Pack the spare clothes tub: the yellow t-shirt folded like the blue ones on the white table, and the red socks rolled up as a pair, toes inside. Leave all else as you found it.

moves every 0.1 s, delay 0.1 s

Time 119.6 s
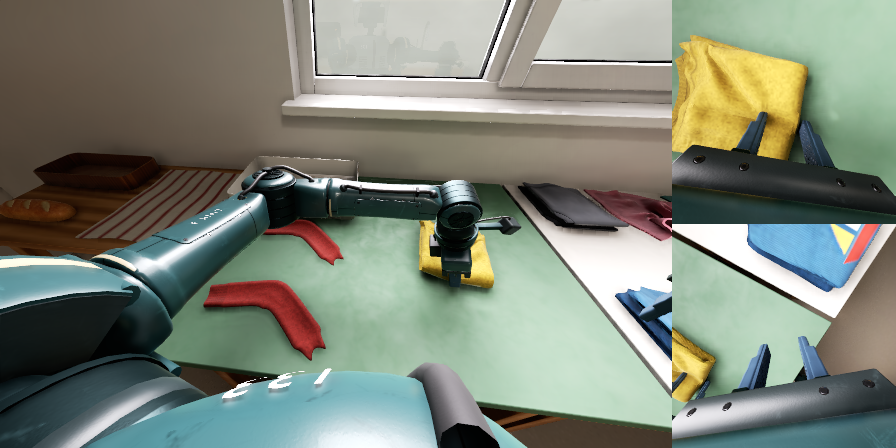C542 R615586283507600505555500417040e630547210 L564609325534594508473518405046e470560328 E522542

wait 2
L500501500
L501503500
L501503500
L501503500
L501503500
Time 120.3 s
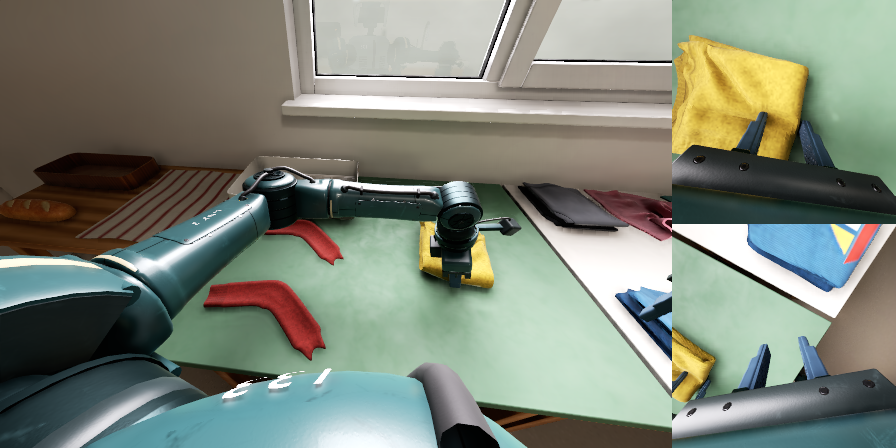C542 R615586283507600505555500417040e630547210 L565609325534594508473518405046e471560327 E522542

L501503500
L501502500
L501503501500500500495
hold
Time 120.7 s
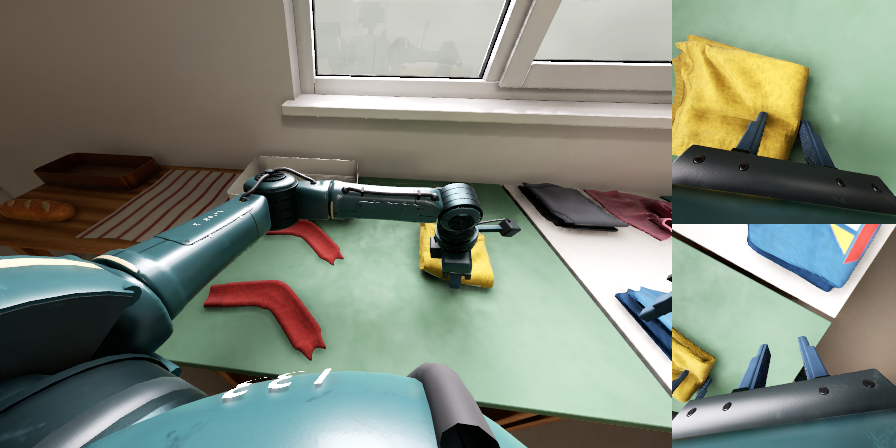C542 R615586283507600505555500417040e630547210 L565610325534594508473518405046e471560327 E522542

L501502503500500500490
L501502504
L501501503500500500497
L501502503
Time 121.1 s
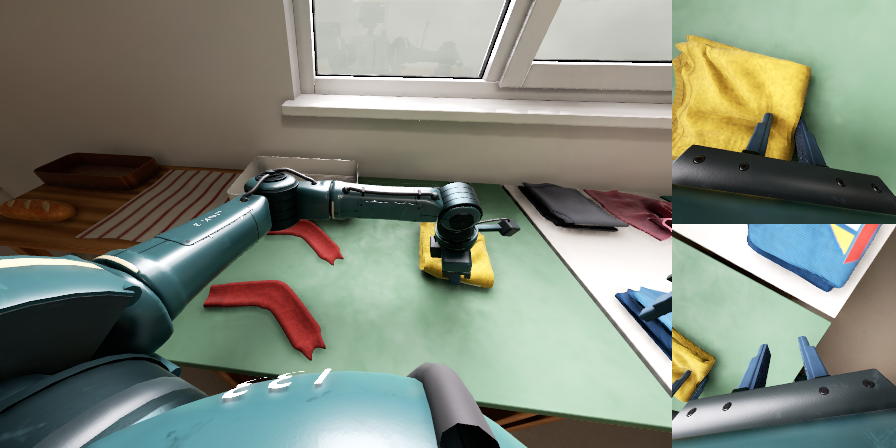C542 R615586283507600505555500417040e630547210 L565610326534594507472517405032e471560327 E522542

L501502503500499500493
L501502504
L501501503500500500496
L501502503
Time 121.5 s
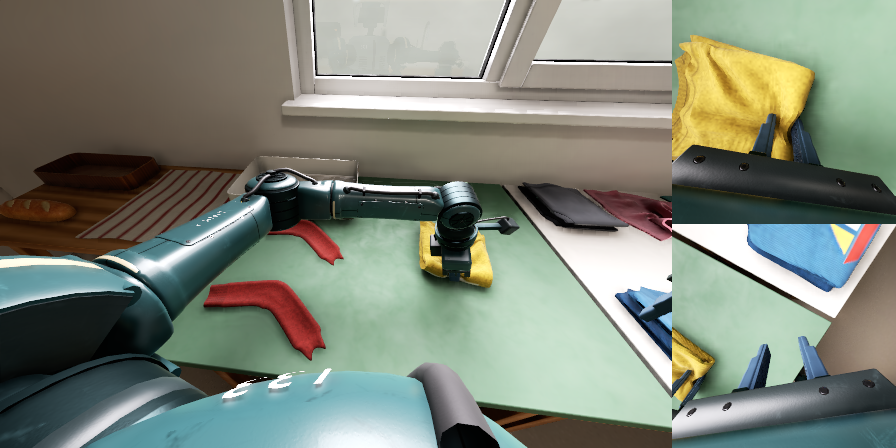C542 R615586283507600505555500417040e630547210 L566611327534594508473518405023e471561327 E522542

L501502502500500500494
L501502503
L501502503500500500495
L501502503
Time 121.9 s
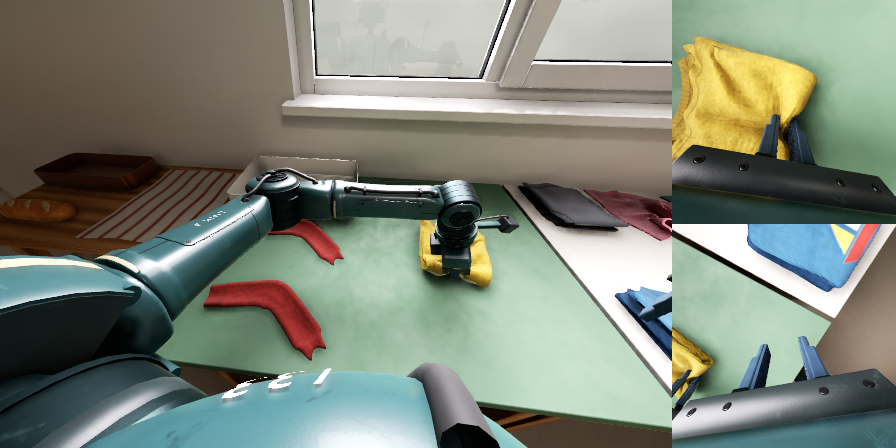C542 R615586283507600505555500417040e630547210 L566610328535593508473518405010e472560327 E522542

L500503503500500501497
L500503503
L501503503
L501502504
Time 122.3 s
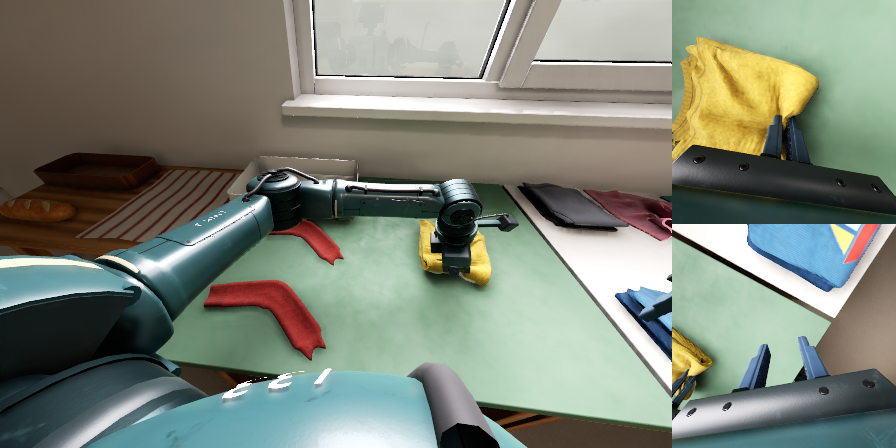C542 R615586283507600505555500417040e630547210 L566610329534594508473518405007e472560327 E522542

L500502504500500500500
L500503503
hold
hold
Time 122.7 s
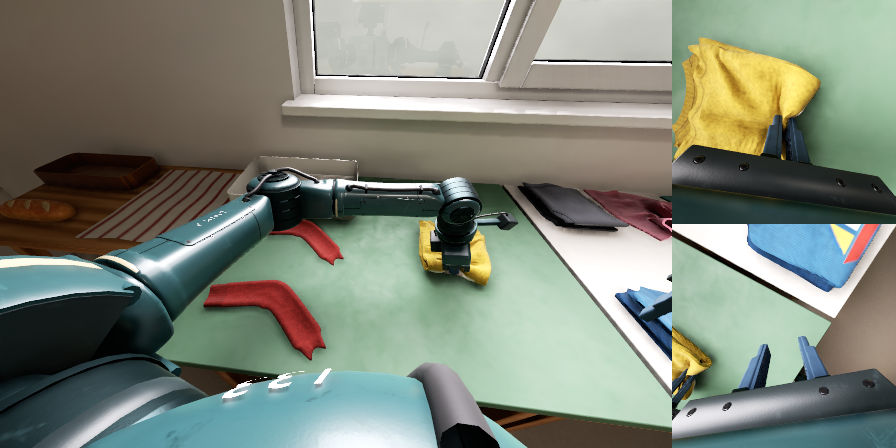C542 R615586283507600505555500417040e630547210 L567610330534594508473518405007e472560327 E522542

L500502502
hold
L500503502
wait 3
L500502502
L500497503
L500492504501500500500
L500488505
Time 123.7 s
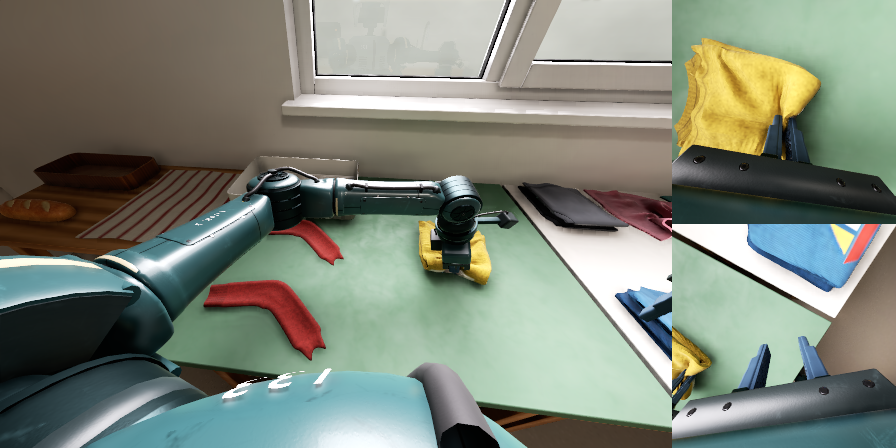C542 R615586283507600505555500417040e630547210 L566609330534594508473518405006e472560327 E522542

L501485505501500499500
L501482506
L501480507501500500500
L501480508502500500500
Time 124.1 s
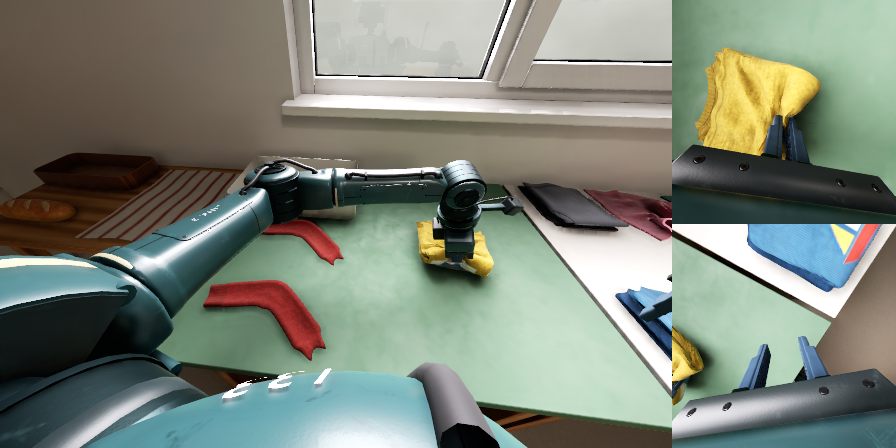C542 R615586283507600505555500417040e630547210 L567602333535593509473519406006e472557327 E522542

L502479508
L502478510499500500500
L503477511497500501500
L504478513497500501500
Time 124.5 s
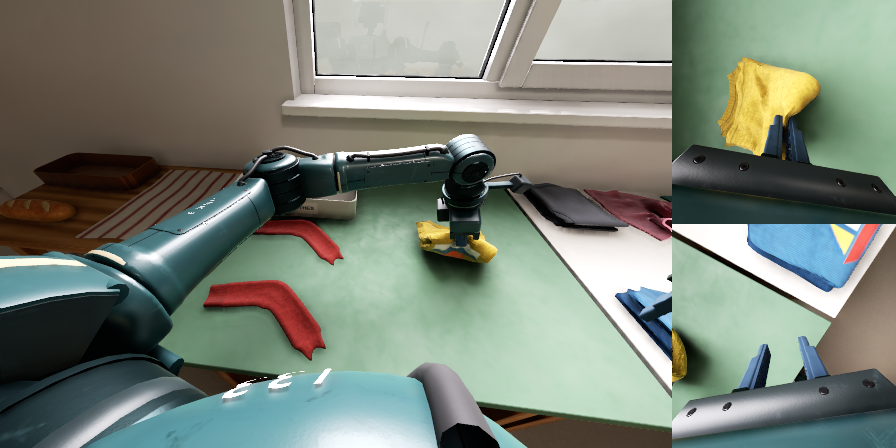C542 R615586283507600505555500417040e630547210 L567593337535593509473519406006e473552328 E522542

L504478514497500501500
L504478515497500501500
L504478515497500501500
L504477513497500500500
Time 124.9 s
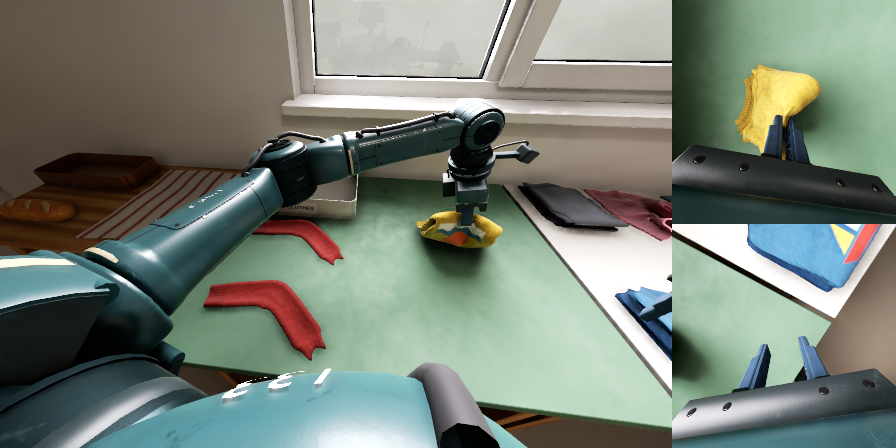C542 R615586283507600505555500417040e630547210 L569584343533594504472514405006e478547326 E522542

L503477511497500501500
L502478509496500501500
L501478509496500501500
L500479508497499501500
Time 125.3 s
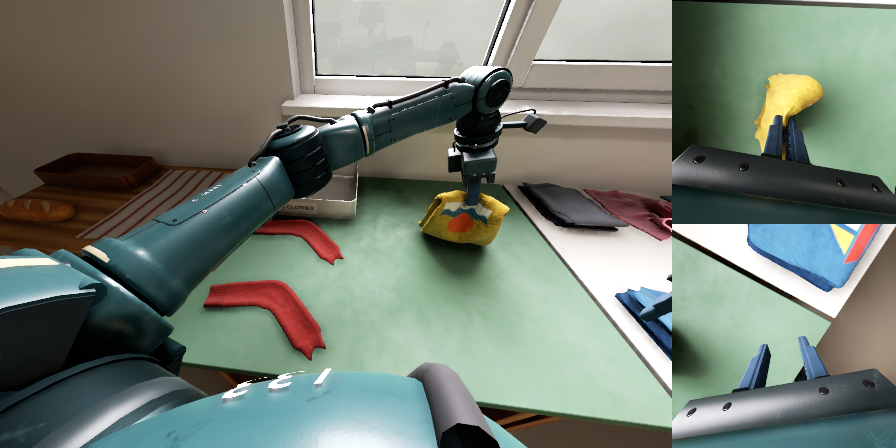C542 R615586283507600505555500417040e630547210 L570574347532595499472508404006e483541323 E522542

L500480506497499501500
L500482505497500501500
L500484505497500501500
L500485505
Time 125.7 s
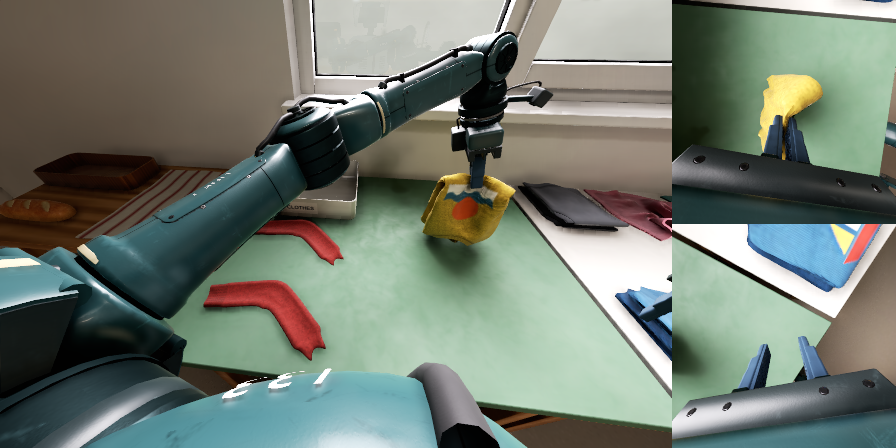C542 R615586283507600505555500417040e630547210 L570565350530595494472503404006e489535319 E522542

L500487503498500500500
L499493501
hold
L500500501
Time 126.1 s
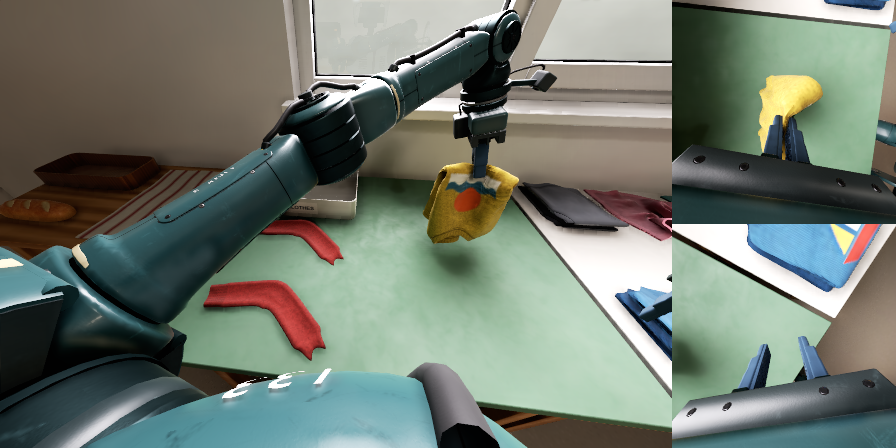C542 R615586283507600505555500417040e630547210 L570561351530595492472500404006e494530315 E522542

hold
hold
hold
hold
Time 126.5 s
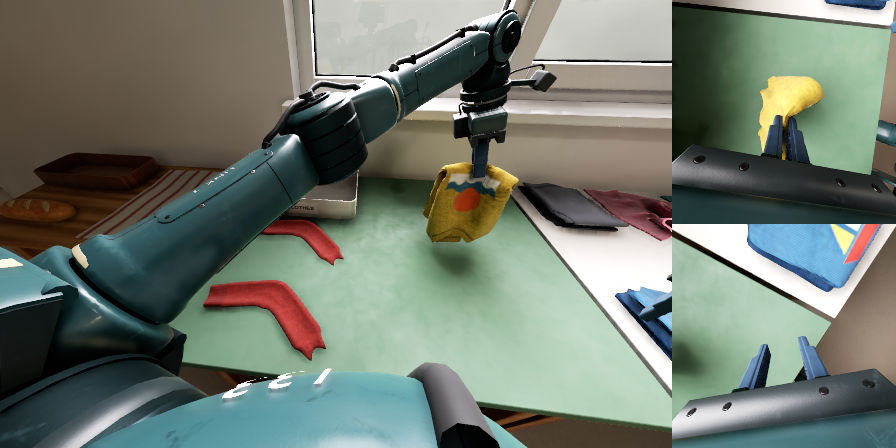C542 R615586283507600505555500417040e630547210 L570561351530595492472500404006e494530315 E522542

hold
L496498502500497500500
L491495504500494500500
L488494505500492500500
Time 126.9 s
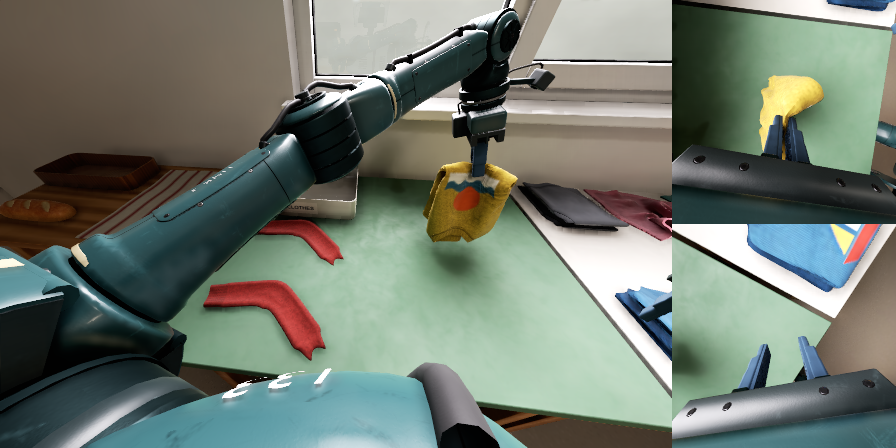C542 R615586283507600505555500417040e629547210 L569561352530595493475501403006e493530316 E522542

L487493504499492500500
L487493505499492500500e483497510
L486493506500491500500
L485492507500490500500
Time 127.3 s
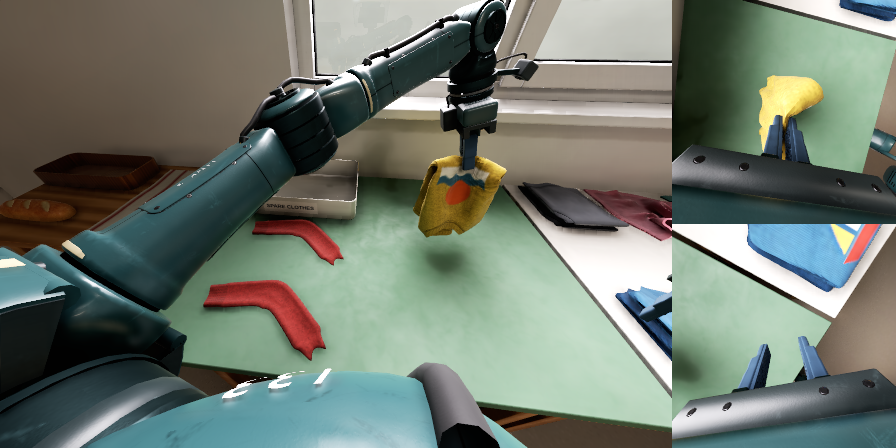C542 R615586283507600505555500417040e630547210 L563557354531595497489500401006e483530322 E522542

L484492508499489500500
L483492509500489500500
L482492509500488501500
L481492510500488501500
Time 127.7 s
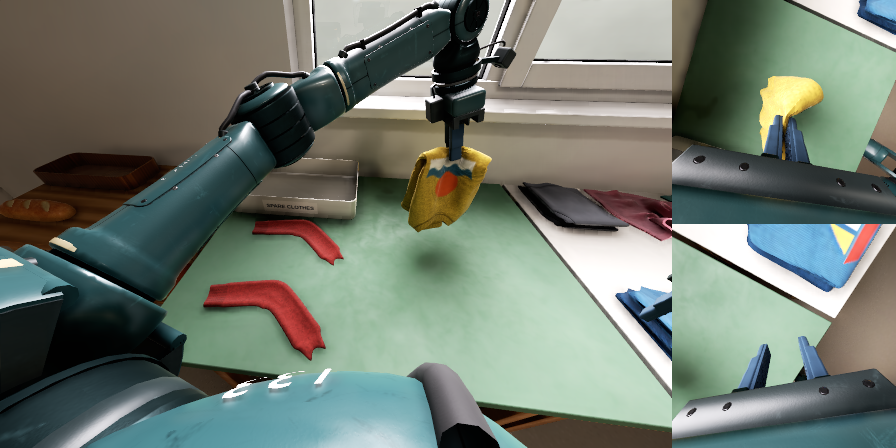C542 R615585283507600505555500417040e630547210 L555554358531595502506500400006e476529326 E522542

L481493510500487500500
L480493511500487500500
L479493512499486500490
L479494513500486500500
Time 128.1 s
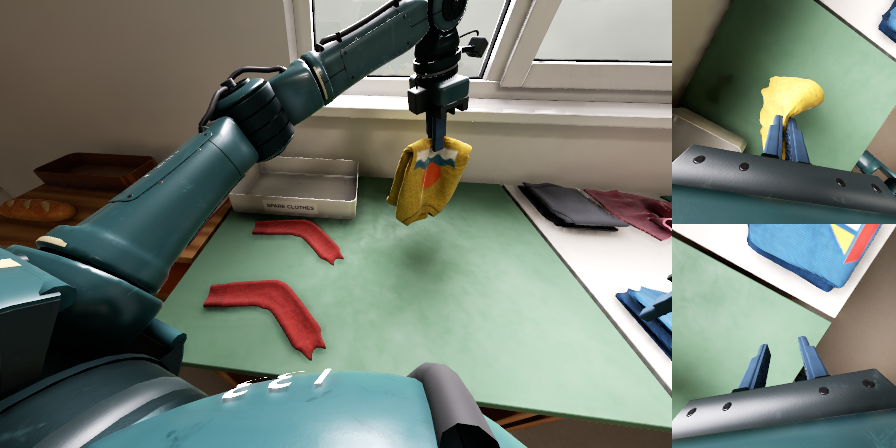C542 R615585283507600505555500417040e630547210 L548551362530595507523500403005e470529328 E522542

L478495513500486500500e481496504
L477496514500484500500
L476497515500483500500
L475498516500483500500
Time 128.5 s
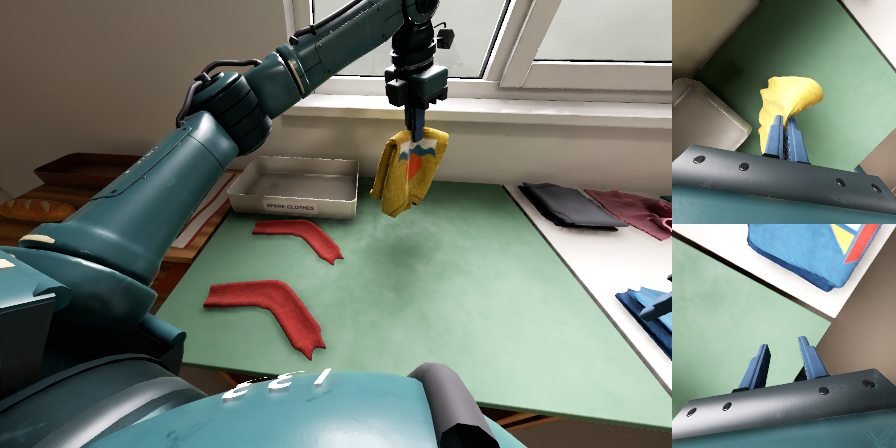C542 R615586283507600505555500417040e630547210 L538549368528595514545500411005e462528330 E522542

L474497518500483500500
L473497520500482501500
L472498520500482501500
L472498521500482500500
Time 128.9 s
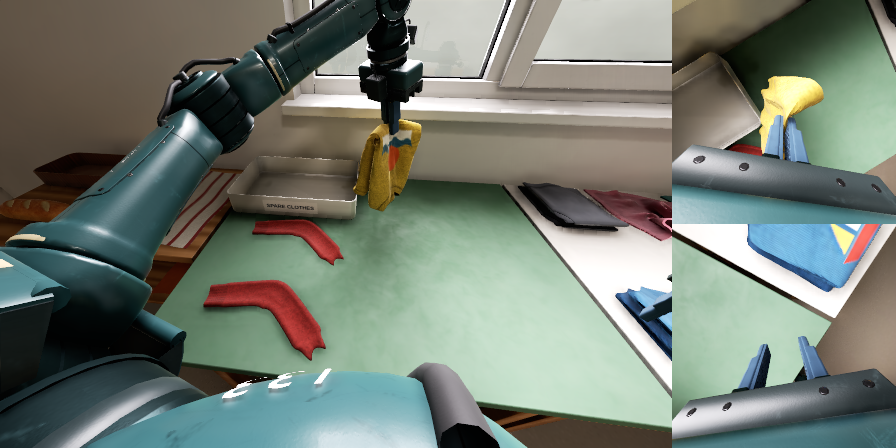C542 R615586283507600505555500417040e630547210 L527548376523595520567500425004e456527331 E522542

L473498521500482500500
L474498521500482500500e490494499
L475498521500481500500
L476498520500481500500
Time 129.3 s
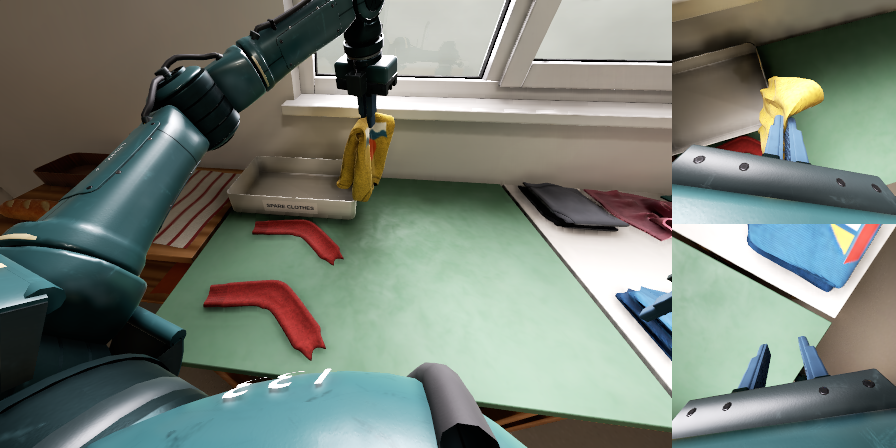C542 R615586283507600505555500417040e630547210 L515547385517595526584500446004e451526331 E522542

L479500519500483500500
L480500519501485500500
L481500518501488501500
L481502518500490501500
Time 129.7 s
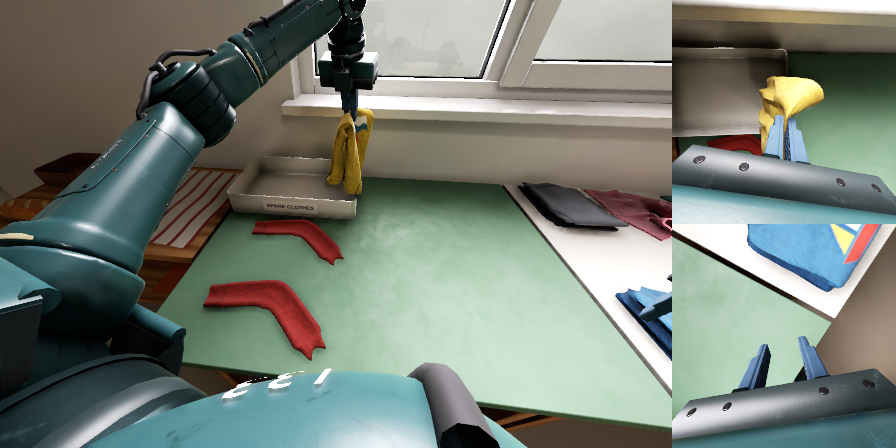C542 R615586283507600505555500417040e630547210 L506547394510595529595500468004e450525331 E522542

L482504518500491500500
L484505517500492500500
L486505515500492500500
L491506511501492500500
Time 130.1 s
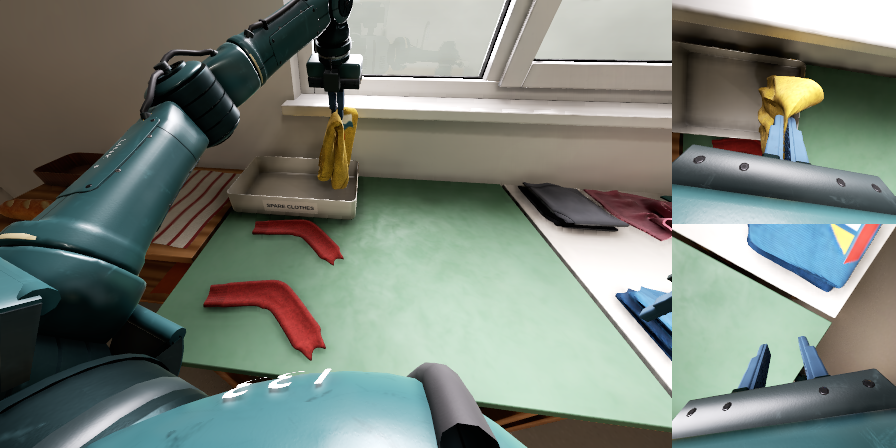C542 R615585283507600505555500417040e630547210 L498549401506595530598500481004e451525331 E522542

L494506508501493500500
L497507504500496500500
L500508502500498500500
L501510501
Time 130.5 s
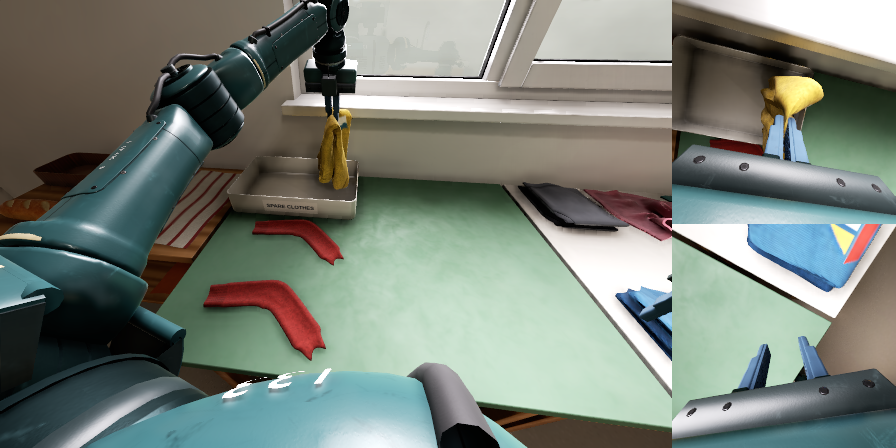C542 R615586283507600505555500417040e630547210 L496552404504595531599500489004e452526331 E522542

L500512500
L500513500
L500512501
L501513500
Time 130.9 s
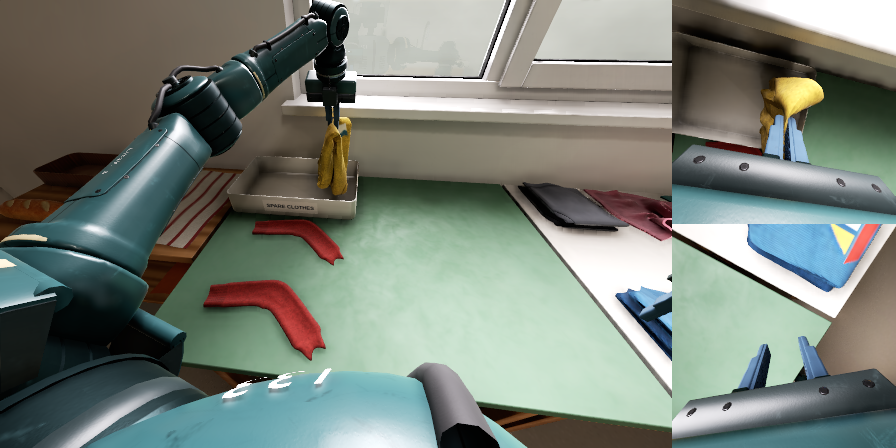C542 R615585283507600505555500417040e630547210 L496557405503595531599500489004e451529331 E522542

L502513500
L501513500
L501513500
L501511500
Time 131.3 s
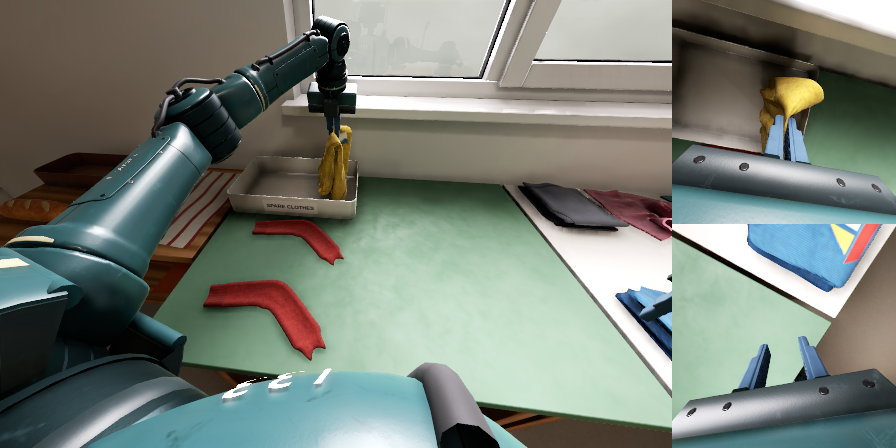C542 R615586283507600505555500417040e630547210 L497563405503595531599500489004e449532332 E522542

L502510500e498502500
L501506500
hold
L500500499
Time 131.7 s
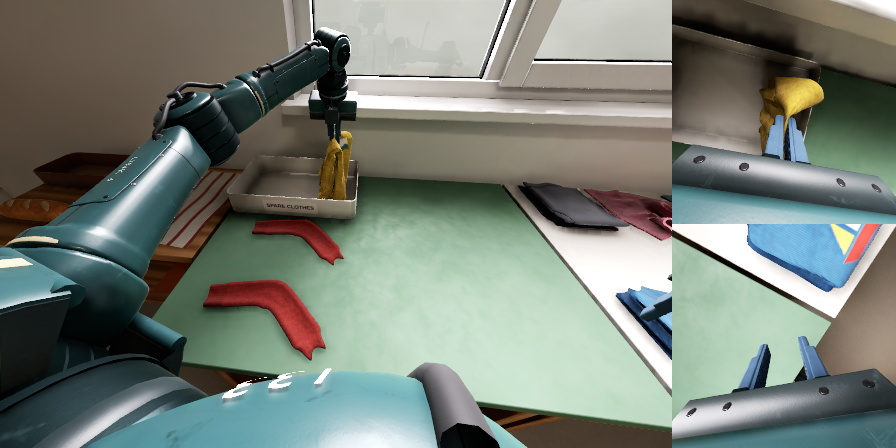C542 R615585283507600505555500417040e630547210 L497566405503595531599500489004e448533332 E522542

hold
hold
hold
hold
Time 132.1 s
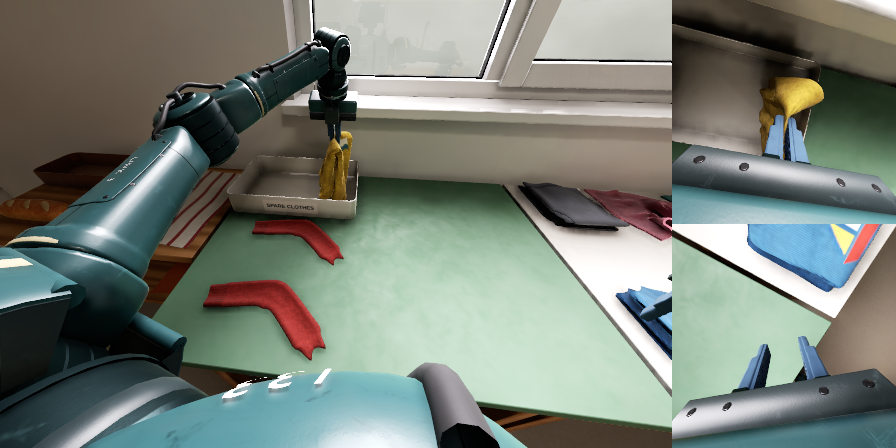C542 R615585283507600505555500417040e630547210 L497566405503595531599500489004e448533332 E522542

hold
L500501501499500498500
L500501502499500495500
L500502502499500493500
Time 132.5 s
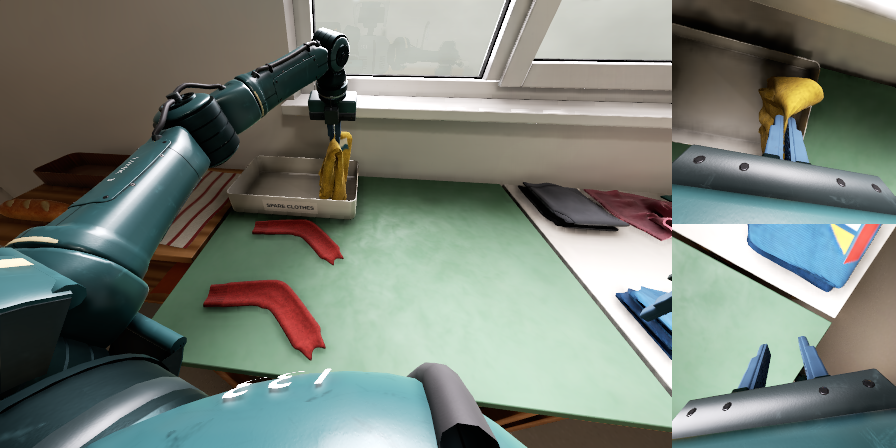C542 R615585283507600505555500417040e630547210 L497566405505595530599498489004e448534332 E522542

L500503501500500493500
L500504501499500492500
L499504501499499491500
L499505501499499490500
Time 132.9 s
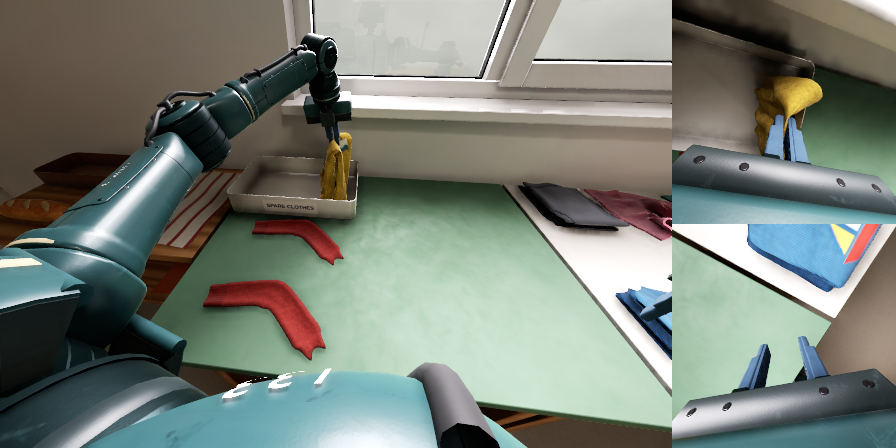C542 R615585283507600505555500417040e630547210 L497568406516594529598486489004e444536333 E522542

L499505501499500490500
L496506501499500492500
L492507501499500494500
L486508501499500494500
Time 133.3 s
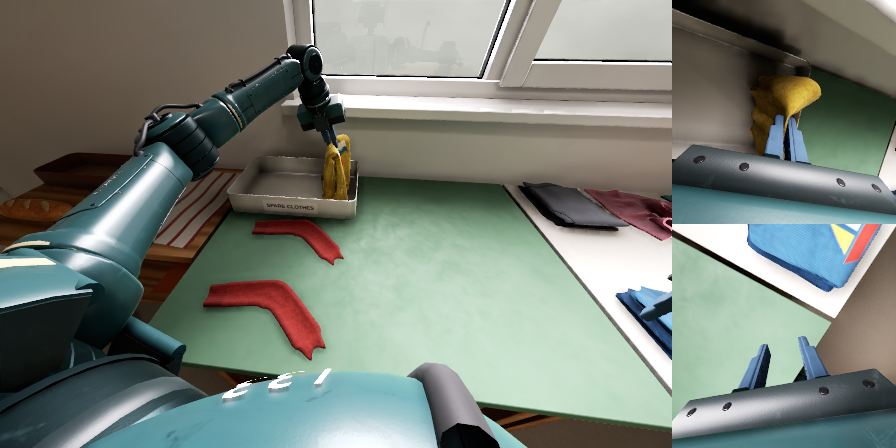C542 R615585283507600505555500417040e630547210 L496570406528592528596474490004e438540333 E522542

L481509502500500494500
L478511502500500494500
L478511502499500494500
L479512502499500495500
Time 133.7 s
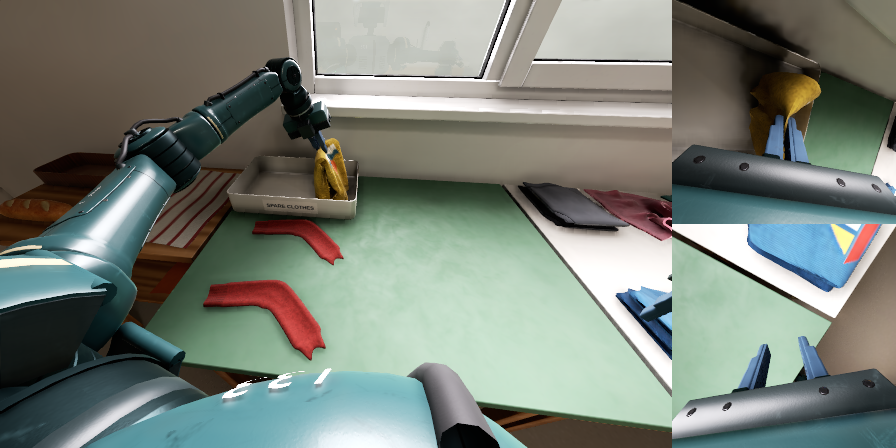C542 R615585283507600505555500417040e630547210 L488574407536589527593466490004e429545331 E522542

L479513502499500496500
L479514502500500495500
L479514503500500495500
L480514502499500495500e486506495
